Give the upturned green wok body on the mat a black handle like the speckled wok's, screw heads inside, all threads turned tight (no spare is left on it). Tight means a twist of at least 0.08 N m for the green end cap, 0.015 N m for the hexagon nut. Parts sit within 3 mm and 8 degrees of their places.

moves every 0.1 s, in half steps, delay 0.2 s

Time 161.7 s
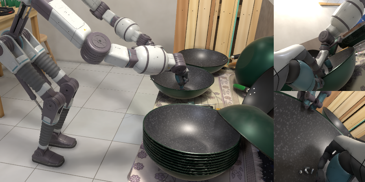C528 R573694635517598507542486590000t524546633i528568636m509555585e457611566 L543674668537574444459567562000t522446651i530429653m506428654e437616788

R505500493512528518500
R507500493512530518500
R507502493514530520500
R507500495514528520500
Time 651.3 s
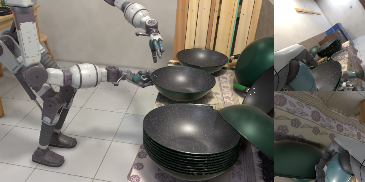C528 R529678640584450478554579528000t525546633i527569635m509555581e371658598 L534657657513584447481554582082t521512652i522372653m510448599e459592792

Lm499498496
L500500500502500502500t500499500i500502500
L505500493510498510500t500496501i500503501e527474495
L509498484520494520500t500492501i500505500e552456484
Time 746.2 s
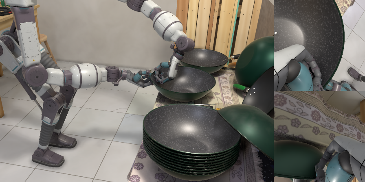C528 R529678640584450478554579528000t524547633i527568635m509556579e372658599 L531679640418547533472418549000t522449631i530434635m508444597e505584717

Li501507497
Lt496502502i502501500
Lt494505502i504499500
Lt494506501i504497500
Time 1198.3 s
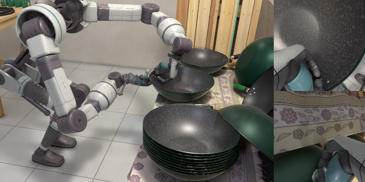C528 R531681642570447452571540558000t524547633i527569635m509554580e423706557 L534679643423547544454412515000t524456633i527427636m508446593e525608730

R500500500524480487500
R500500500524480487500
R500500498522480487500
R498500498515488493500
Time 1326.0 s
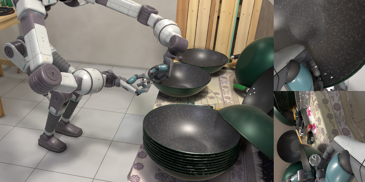C528 R522678626591464520540566436000t524545634i527568635m509556578e399645553 L524678627413547483463417457003t524459634i527425636m508446593e521612732

Lt500496500i500504500
Lt500495500i500505500
Lt500495500i501505500
Lt500496500i501505500
Rt502507496i501497499 Lt500496500i501505500
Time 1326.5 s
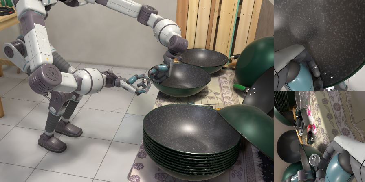C528 R522678626591464520540566436000t524545634i527568635m509556578e399645553 L524678627413547483463417457000t524455634i527429636m508446593e521612732

Lt500500499i500501499
L500502500t500498498i500502498m500500497
L500502500m500501496
Lt501497499i501503499
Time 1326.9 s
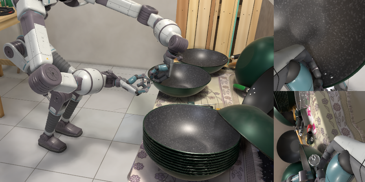C528 R522679626591464520540566436000t525546634i528569636m509556578e399645553 L524678627413547483463417457000t524454633i528431636m508446593e521612732

Lt501498499i500502499m500500496
Lm500500496
hold
Lm500499498
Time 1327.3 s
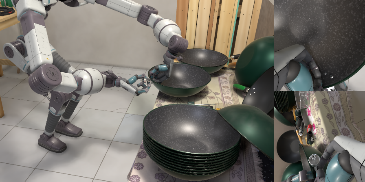C528 R522678626591464520540566436000t525547633i528569636m509556578e399645553 L524678627413547483463417457000t524453633i527432636m508446588e521612732

hold
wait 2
Lt500499499i500501499m500500502
Lt500504500i501496500m500500503
Li501495500m500500504
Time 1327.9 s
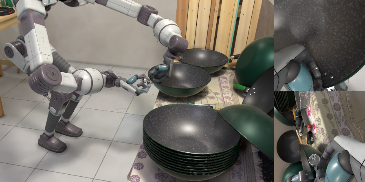C528 R522678626591464520540566436000t525547633i528569636m509556578e399645553 L524678627413547483463417457000t524453633i527432635m508445585e521612732

Lt500504500i500496500m500500504
Rt500505497i500495497
Lt501501500m500499503
Lt501500500
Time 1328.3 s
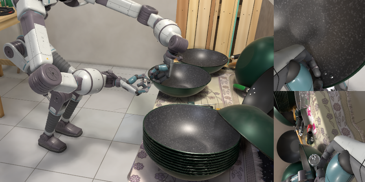C528 R522678626591464520540566436000t525547633i528569636m509556578e399645553 L524678627413547483463417457001t524457633i528427635m508445590e521612732

Lt501497500i500503500
Lt501494499i500506499m500500501
Lt501492499i501508499m500500501
Lt500493499m500500502
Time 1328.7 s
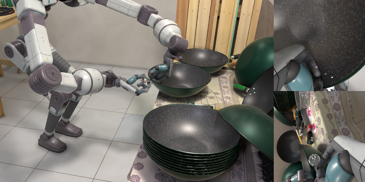C528 R522678626591464520540566436000t525547633i527569636m509556578e399645553 L524678627413547483463417457000t525456633i527429635m508445592e521612732

Lt499494498i501505498
Lt498494498i501505498
Lt498494497i502506497
Lt497493497
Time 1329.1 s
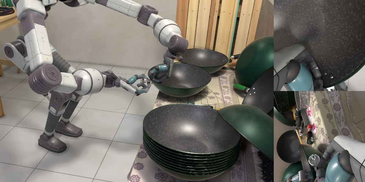C528 R522679626591464520540566436000t525547633i527569636m509556578e399645553 L524678627413547483463417457000t524454634i528431636m508445594e521612732

Lt497493498i503506498
Lt498493498i503507498
Lt499493498
Li501507498
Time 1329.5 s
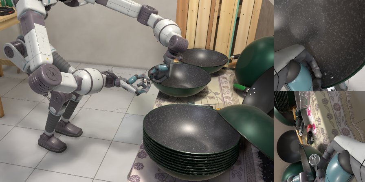C528 R522678626591464520540566436000t525546633i527569636m509556578e399645553 L524678627413547483463417457000t520452633i531432636m508445594e521612732

Lt497498499i502501499
Lt496501499i504498499
Lt496502500i504496500
Lt499504500i501495501
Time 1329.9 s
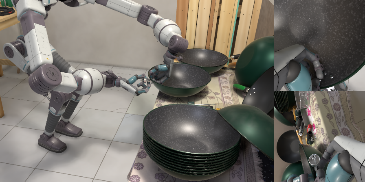C528 R522678626591464520540566436000t524547633i527569636m509556578e399645553 L524678627413547483463417457000t516450633i535436635m508445594e521612732

Lt504506500i496494501
Lt509507500i492494500m500500501
Lt509505500i491496500
Lt507501499i494500499
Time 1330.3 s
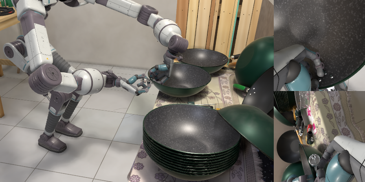C528 R522678626591464520540566436000t524547633i527569636m509556578e399645553 L524678627413547483463417457000t516454633i534430636m508445594e521612732

Lt504495499i498504499
Lt502492499i500508499
Rt500505498i501494496 Lt500492499i501508499
hold
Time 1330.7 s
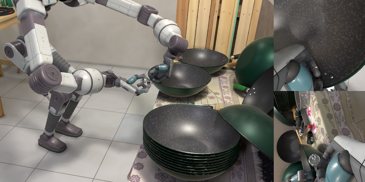C528 R522678626591464520540566436000t524547633i527569636m509556578e399645553 L524678627413547483463417457000t525455633i527431635m508445595e521612732

Lt499494498
Lt498494497i502505497
Lt498493497i503506497
Lt497493497i503506497
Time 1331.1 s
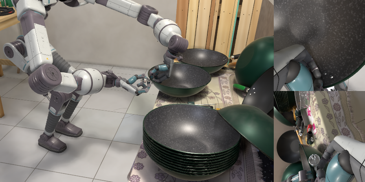C528 R522678626591464520540566436000t524546633i527569636m509556578e399645553 L524678627413547483463417457000t523454634i528432637m508445595e521612732

Lt498492497i503507497
Lt498492498
Li501507498
Lt497497499i502503499
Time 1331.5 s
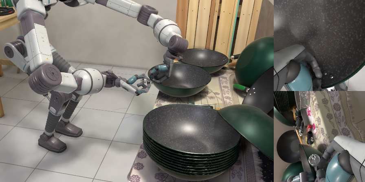C528 R522678626591464520540566436000t524546633i527569635m509556578e399645553 L524678627413547483463417457000t520452633i532433636m508445595e521612732

Lt496500499i504500499
Lt495503500i505497500
Lt497504500i503496500
Lt502506500i498495500
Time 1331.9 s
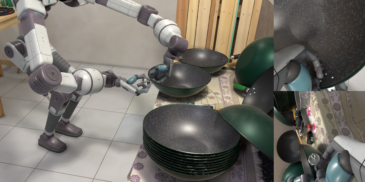C528 R522678626591464520540566436000t523546634i527569635m509556578e399645553 L524678627413547483463417457000t515449633i536434636m508445595e521612732

Lt507507500i493494500
Lt510506500i490495500
Lt508503500i493498500
Lt505498499i497503499
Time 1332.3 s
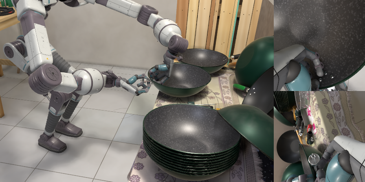C528 R522678626591464520540566436000t523546634i527569635m509556578e399645553 L524678627413547483463417457000t518456633i533429636m508445595e521612732

Lt502493499i499507499
Lt501492499i500508499
Lt500494499i501506499
Lt499494498
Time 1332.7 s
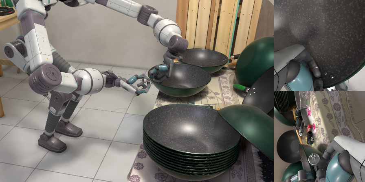C528 R522678626591464520540566436000t523546634i527569635m509556578e399645553 L524678627413547483463417457000t525455632i527432635m508445595e521612732

hold
Rt502506497i501495498 Lt498493498i502505498
Lt497493498i503506498
Lt497492498
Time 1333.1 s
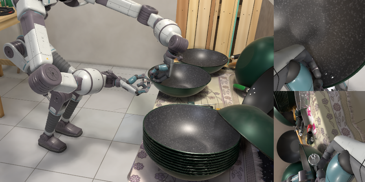C528 R522678626591464520540566436000t523546634i527569635m509556578e399645553 L524678627413547483463417457000t524454633i528432636m508445595e521612732

Lt498492498i503507497
Li501507497
Lt500492497
Lt498498499i502502499
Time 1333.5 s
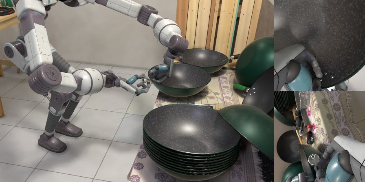C528 R522679626591464520540566436000t524546634i528568635m509556578e399645553 L524678628413547483463417457000t519452634i533433637m508445595e521612732

Lt494503500i505497500
Lt494505501
Lt499506500i500495500
Lt506507500i495494500
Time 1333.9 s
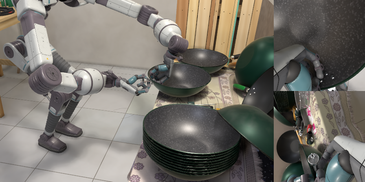C528 R522679626591464520540566436000t524547633i527569635m509556578e399645553 L524678627413547483463417457000t514450633i537434636m508445595e521612732

Lt510507500i491494500
Lt509504500i491497500
Lt506500500i495501500
Lt503495499i499505499
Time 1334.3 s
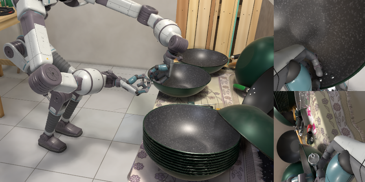C528 R522679626591464520540566436000t524547633i527569635m509556578e399645553 L524678627413547483463417457000t521457633i531428636m508445595e521612732

Lt502492498i501508498
Lt500493498i501507498
hold
Lt498494498
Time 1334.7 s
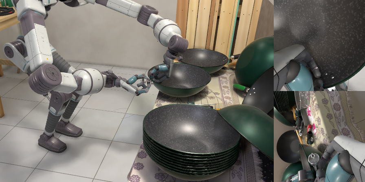C528 R522678626591464520540566436000t524547633i527569635m509556578e399645553 L524678627413547483463417457000t525454633i528432635m508445595e521612732

Lt498494498i502505498
Lt497493498i503505498
Lt497493498i503506498
Lt497494499i502503499
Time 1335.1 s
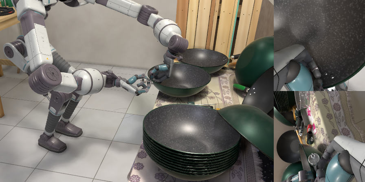C528 R522679626591464520540566436000t524547633i527569635m509556578e399645553 L524678627413547483463417457000t523453632i529434635m508445595e521611732

Lt498495499i502504499
hold
Lt496501501i502500501
Lt494503501i504497501
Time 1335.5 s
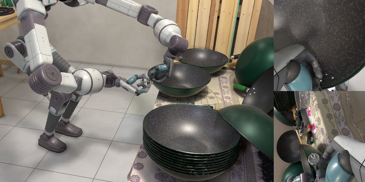C528 R522679626591464520540566436000t524547633i527569635m509556578e399645553 L524678628413547483463417457000t519448632i532437635m508445595e521612732

Lt494504501i505496501
Lt498505501i503495501
Lt503506500i497494500
Lt508507500i492494500
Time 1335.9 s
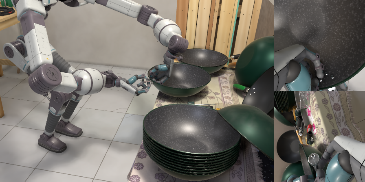C528 R522678626591464520540566436000t524547633i527569635m509556578e399645553 L524678627413547483463417457000t513451633i537433635m508445595e521612732

Lt510505500i491495500
Lt508502500i494499500
Lt504497499i497503499
Lt502493499i500507499
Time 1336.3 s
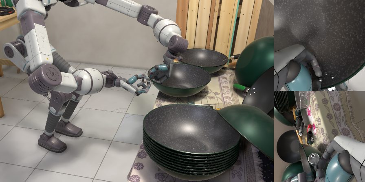C528 R522678626591464520540566436000t524547633i527569635m509556578e399645553 L524678627413547483463417457001t522457633i529427635m508445595e521612732

Lt501492499i501507499
Lt500494499i501506499
Lt499494498
L498502500t498494498i502505498
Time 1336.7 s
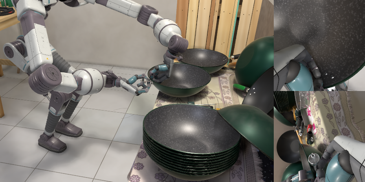C528 R522678626591464520540566436000t524547633i527569635m509556578e399645553 L524678627413547483463417457000t525454633i528432636m508445595e521611732

Lt497493498
Li503506498
Lt498493498
Lt498492498i502505499
